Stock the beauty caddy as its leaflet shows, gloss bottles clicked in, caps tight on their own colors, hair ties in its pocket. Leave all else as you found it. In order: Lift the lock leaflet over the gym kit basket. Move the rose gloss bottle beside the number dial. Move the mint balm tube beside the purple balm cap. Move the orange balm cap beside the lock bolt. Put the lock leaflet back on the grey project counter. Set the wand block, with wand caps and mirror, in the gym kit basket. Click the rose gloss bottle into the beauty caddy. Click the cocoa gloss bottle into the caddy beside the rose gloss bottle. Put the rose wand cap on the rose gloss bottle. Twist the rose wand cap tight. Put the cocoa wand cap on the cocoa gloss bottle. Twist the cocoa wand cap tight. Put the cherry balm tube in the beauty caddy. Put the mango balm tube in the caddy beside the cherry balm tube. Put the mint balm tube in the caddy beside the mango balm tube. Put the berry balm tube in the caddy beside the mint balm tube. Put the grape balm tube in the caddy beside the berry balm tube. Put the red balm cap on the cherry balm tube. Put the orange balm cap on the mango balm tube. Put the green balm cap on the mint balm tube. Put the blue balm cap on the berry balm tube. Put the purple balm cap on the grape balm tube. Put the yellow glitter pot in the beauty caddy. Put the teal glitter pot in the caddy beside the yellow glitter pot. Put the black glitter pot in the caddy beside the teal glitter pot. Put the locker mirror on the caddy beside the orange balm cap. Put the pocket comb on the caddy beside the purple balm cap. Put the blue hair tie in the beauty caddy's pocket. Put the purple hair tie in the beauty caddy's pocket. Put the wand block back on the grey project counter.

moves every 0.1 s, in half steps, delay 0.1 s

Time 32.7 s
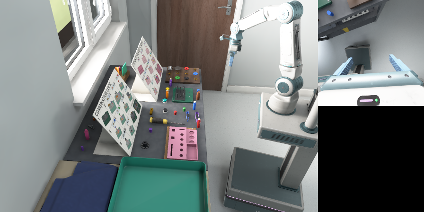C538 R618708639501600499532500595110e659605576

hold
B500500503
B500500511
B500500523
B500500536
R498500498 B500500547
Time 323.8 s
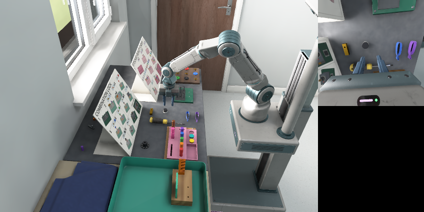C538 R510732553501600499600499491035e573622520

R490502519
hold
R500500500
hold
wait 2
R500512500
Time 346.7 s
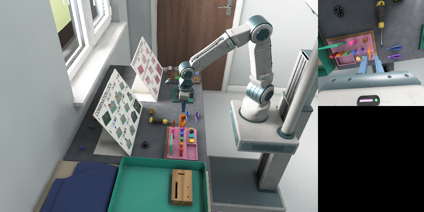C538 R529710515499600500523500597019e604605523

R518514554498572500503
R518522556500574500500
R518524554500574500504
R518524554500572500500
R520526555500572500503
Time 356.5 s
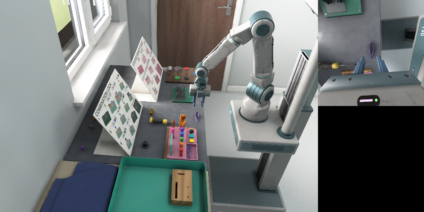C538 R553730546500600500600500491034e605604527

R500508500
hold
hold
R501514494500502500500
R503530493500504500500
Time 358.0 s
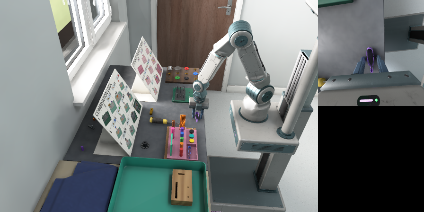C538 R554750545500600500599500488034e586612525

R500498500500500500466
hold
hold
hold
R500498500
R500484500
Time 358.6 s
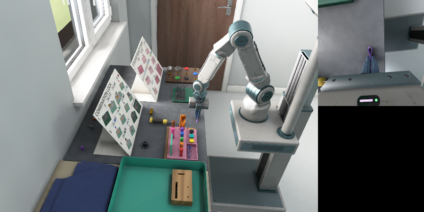C538 R554750545500600500599500488002e586612524

R500466500
R500438498
R499420494
R497420471
R492436446
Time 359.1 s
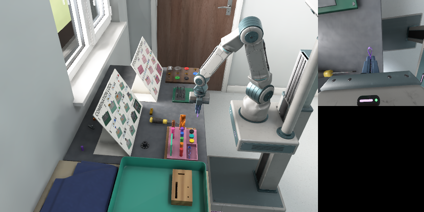C538 R553738544500600500599500488002e599607524

R485464418500498500500
R481488399
R480502390
R481504388
R480504390498498500500
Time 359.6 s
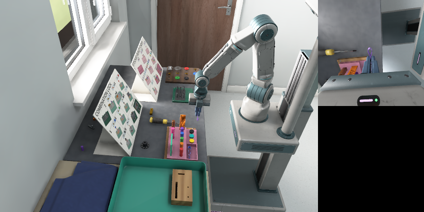C538 R549730520500600501599500489002e607605517

R480504390
R481504388
R481504388
R480504390498498500500
R482508395e493528440
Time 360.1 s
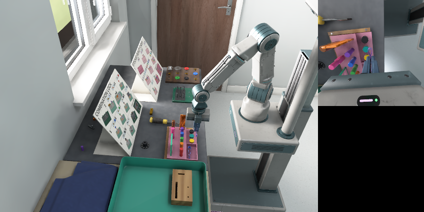C538 R545731493500600501599500490002e605609505

R485522410
R489538431
R491544462
R497538485
R500520498
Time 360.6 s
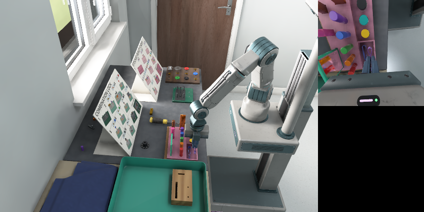C538 R541738472501600501600499491002e601618491

hold
R500500502
hold
hold
R500512500
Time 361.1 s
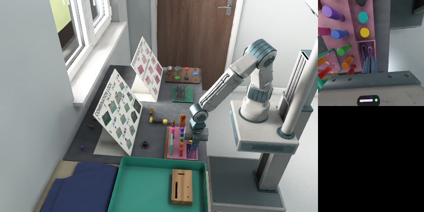C538 R541741472500600500600500490002e599619490

R500522502
R498530502
R500528500
R500524500
R500518500
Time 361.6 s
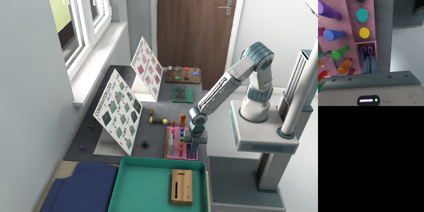C538 R541746472500600500600500490002e597621488

R498510502
hold
hold
R500502500
R500502500500500500511
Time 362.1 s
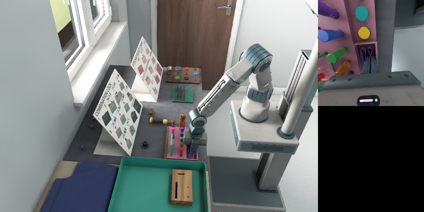C538 R540748472500600500600500491002e595623487

R498502502
R498500502
R498488500
R498474500
R500458500
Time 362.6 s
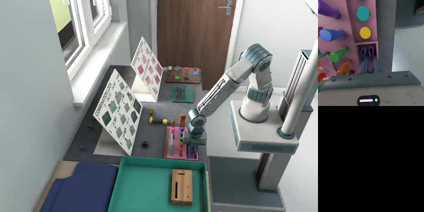C538 R540747472500600500600500491013e595622487

R500448500
R499452494
R494458487
R488454465
R482444446
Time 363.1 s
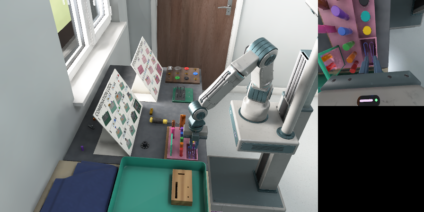C538 R538733469500600500600500490013e601617491

R476454432500498500500
R475474428
R479490441
R484496456500500500507
R482500454
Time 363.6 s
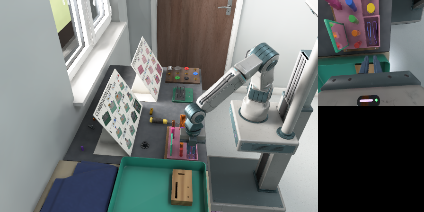C538 R533727454500600500600500491013e601621486

R477502441500500502528
R476504432500500500500
R478504433498500500534
R482506446
R488506459500500500531
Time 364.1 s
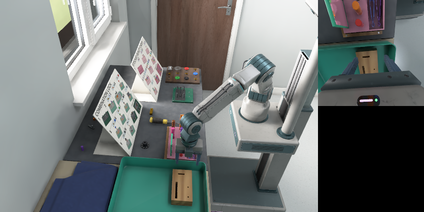C538 R527728437500600500600500491082e596631476

R486504457
R485504450
R484506454
R487504463
R490502469498498502500
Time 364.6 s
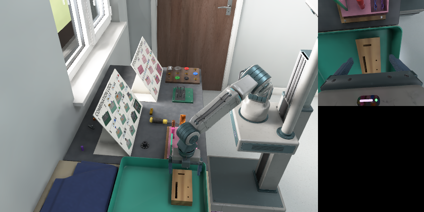C538 R524729426500600501600500491109e593638471

R491502472
R495500483
hold
R500498502500500500500
hold
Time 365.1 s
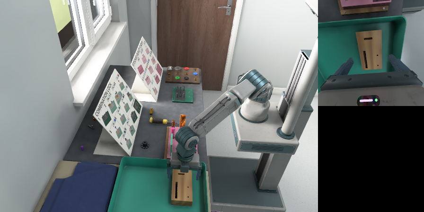C538 R522729422500600500600500492109e591642469

R500502500
R500512500
R500524500
R498536500
R498542502
R498546502
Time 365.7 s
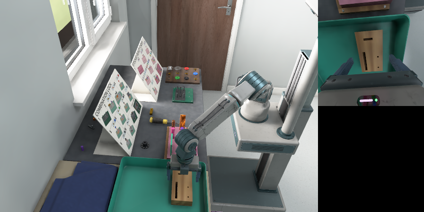C538 R522734422500600500600500492109e590643468

R500544500
R500538500
R500530500
R500520500
R502516500
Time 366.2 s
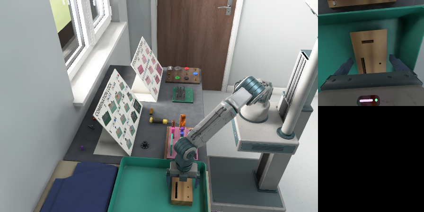C538 R522744422500600500600500492109e588648466

hold
hold
hold
R500500500500500500460
R500500500500500500460
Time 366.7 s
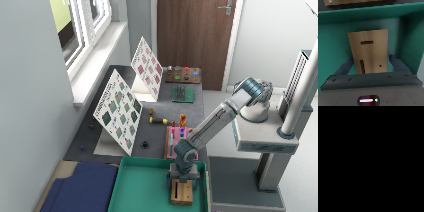C538 R522746422500600500600500492109e588649466

R500500500500500500460
R500498500500500500490
R500498500500500500490
R500498500500500500490
R500492502
R500478502
R500464500
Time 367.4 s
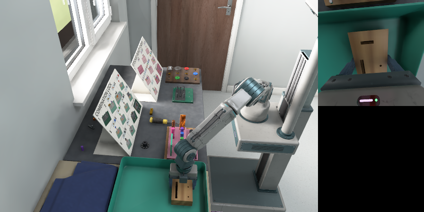C538 R522746422500600500600500492088e588649466

R500458498
R507452495500498500500
R516446489500492500500
R534436490500484500500e533464506
R554422494500476500500
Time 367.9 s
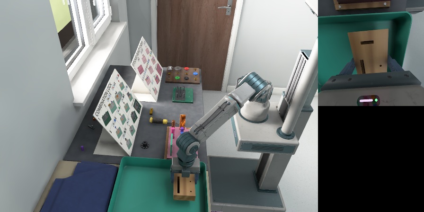C538 R524734420500600500600500496088e590644468

R564418504500472500500
R563428512500470500500
R550446514500476498500
R539462511500482498500
R536466513500482500500
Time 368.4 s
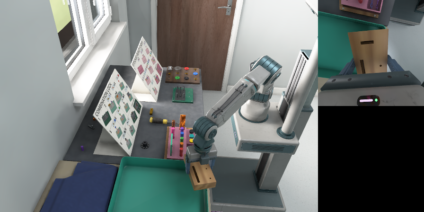C538 R540716422500600500598500521088e603628476

R548456517502474500500
R563442520500464500500
R573434524500454500500
R567440523500452500500
R550456518502458500500
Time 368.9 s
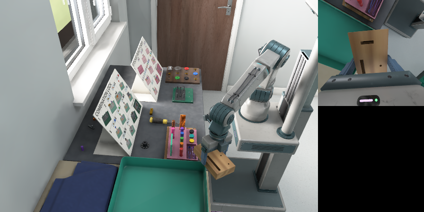C538 R556702427500600500585501553088e613615488

R538466513502462500500
R538466513500462500500
R550452518500456500500
R565440521500450498500
R566440519500454498500
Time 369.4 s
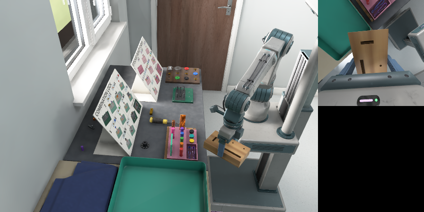C538 R566692431500600500562500579088e617610497

R553450518500466500500
R542458514500474500500
R537464511500480500500
R540460512500478500500
R550450516502470500500
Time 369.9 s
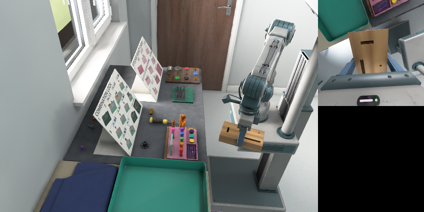C538 R580679435500600500535500594088e623604511

R550450516500468500500
R539464511500472500500
R521480506500482498500
hold
R502496500500498500500
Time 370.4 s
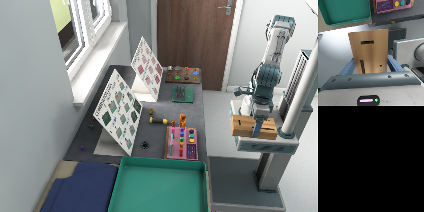C538 R589672437500600500515500599088e625602517

hold
hold
B498500497
B493500489
B486500477
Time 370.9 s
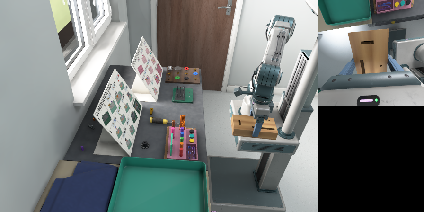C538 R589672438500600500515500599088e626602517

B478501465
R500498502 B471501454
B465502446
R500498502500502500500 B460502438
B456503431
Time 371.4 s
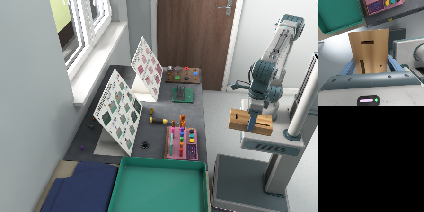C538 R588672446500600500531500595088e636602518

B453503425
B451504422
B451504421
B452504423
B453503427
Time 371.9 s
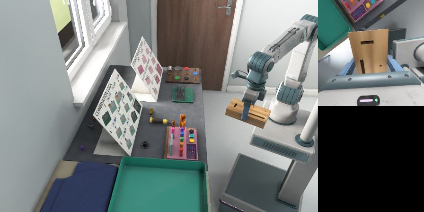C538 R590672461500600500557500582088e656602516

B456503432
B461503437
B466502444
B472502456
B479501467
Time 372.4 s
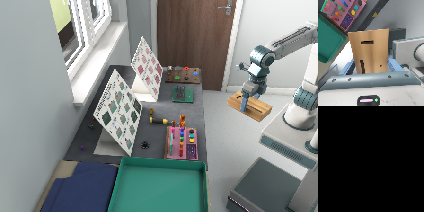C538 R595672472500600500576500565088e674602508

R500498500 B486501479
R500498500 B494501490
R500498498500498500500 B501501493
B510501488
B518500477
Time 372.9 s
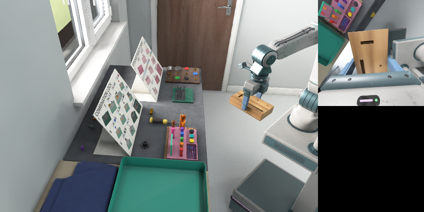C538 R596672473500600500578500563088e677602507

B526500466
B533499456
B540498449
R499498504 B546497442
B552497437
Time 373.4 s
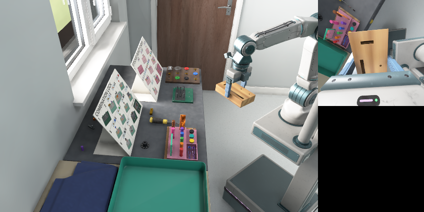C538 R582672500500600500585500553088e668602521

R501496504500502500500 B558496432
B563495427
B566494423
B569494421
B572493420
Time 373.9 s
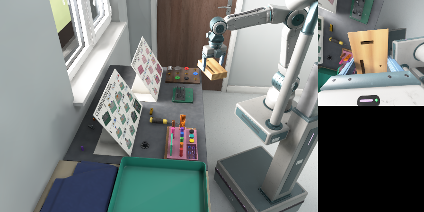C538 R565672564500600500596500526088e652602563

B574493420
B574493421
B573493423
B571494425
B569494428
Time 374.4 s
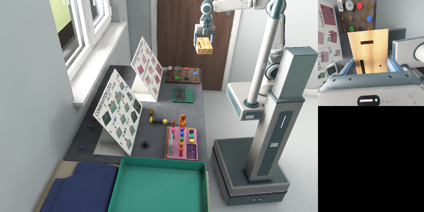C538 R566672629500600500600500500088e649602599

B566494431
B563495434
B558495441
B552496446
B546497452
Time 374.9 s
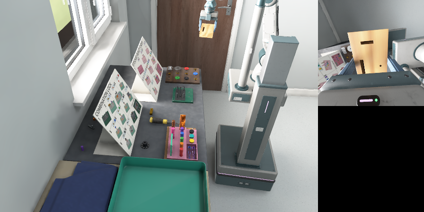C538 R582672687500600500597500474088e656602639

R501498496 B540497461
R499498496 B533498468
B525498477
B517499487
B510499494
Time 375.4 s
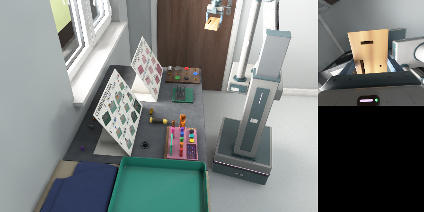C538 R598672717500600500592500461088e665602660

R498498498 B504499500
B503499505
R498498498500498500500 B506499510
B511499517
B515499525
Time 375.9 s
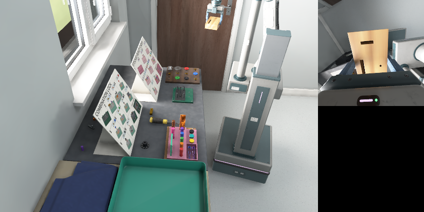C538 R597672718500600500593500463088e666602664

B520500535
B524500543
R500498500 B527501551
B530501558
B534502565
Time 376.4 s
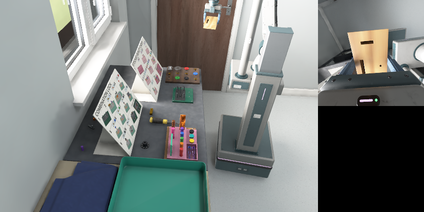C538 R592672720500600500596500473088e667602673

B538503569
B541503574
B544504576
B547505580
R500498500 B549505583
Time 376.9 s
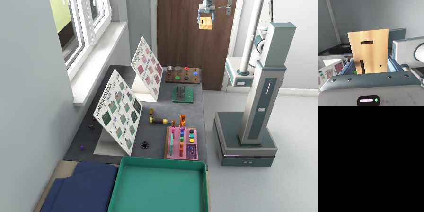C538 R581672719500600500600500496088e665602689

B551505583
B553506584
B554506587
B555507587
R500498498 B557507586
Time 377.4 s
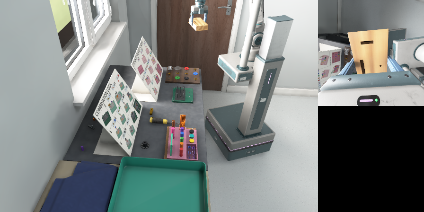C538 R567672712500600500596500527088e656602709

B558507585
B558506583
B557506583
B557506584
B557506584
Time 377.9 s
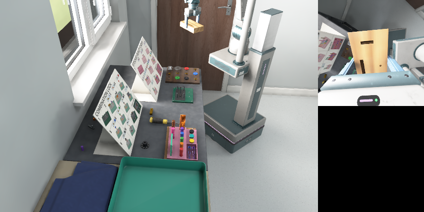C538 R555672703500600500583500556088e640602728

B556506582
B555506580
B553506578
B552505575
B550505571
